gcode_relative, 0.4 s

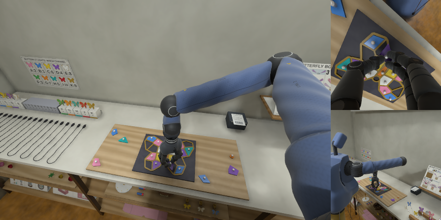R 567 -189 76, 1 0 -100, -8 100 0, 2, tips 0 -14 176, 15 12 179, -15 9 177. Head -17 38. Camera 139 -33 790, 75 -23 -62, -29 -96 0

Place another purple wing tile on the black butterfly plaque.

G91 G1 X-2.5 Y-10.3 Z-17.0 A-0.2 B0.0 C-4.4 S0.0
